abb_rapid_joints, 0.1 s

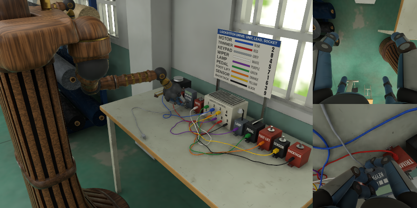R joints -74 58 91 96 -55 -61 -22, 768 -47 841, 51 -15 -85, 86 3 51, 0, tips 0 32 125, 14 0 167, -1 -29 69, -14 -1 167. L joints 107 95 -76 116 101 -100 142, 400 650 1162, 0 0 -100, 67 -74 0, 195, tips 0 110 179, 110 0 179, 0 -110 179, -110 0 179. Torso joints 342. Base. Camera -351 -1149 1640, 57 69 -45, 77 -64 -2
T_ROB_R: MoveAbsJ [-73.9,58.2,90.6,96.4,-54.8,-61.0,-21.8], vmax, fine, tool0;
T_ROB_R: g_MoveTo 0.0;
T_ROB_R: Set_thumb [0.0,32.1,125.3];
T_ROB_R: Set_index [13.8,-0.2,167.4];
T_ROB_R: Set_middle [-0.7,-28.8,68.6];
T_ROB_R: Set_ring [-13.8,-0.7,167.3];
T_ROB_L: MoveAbsJ [106.9,95.2,-76.5,115.6,100.6,-99.6,142.4], vmax, fine, tool0;
T_ROB_L: g_MoveTo 195.4;
T_ROB_L: Set_thumb [0.0,109.7,178.8];
T_ROB_L: Set_index [109.8,0.0,178.8];
T_ROB_L: Set_middle [0.0,-109.7,178.9];
T_ROB_L: Set_ring [-109.8,0.0,178.8];
Set_torso [341.9];
Set_base [0.0,0.0,0.0];

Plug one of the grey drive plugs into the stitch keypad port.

T_ROB_R: MoveAbsJ [-72.2,59.5,90.1,94.3,-58.1,-62.2,-19.4], vmax, fine, tool0;
T_ROB_R: Set_thumb [0.0,32.5,124.2];
T_ROB_R: Set_index [-1.2,-0.1,156.9];
T_ROB_R: Set_middle [0.6,-25.8,59.1];
T_ROB_R: Set_ring [1.2,-0.2,156.6];
Set_base [-0.1,0.0,0.0];
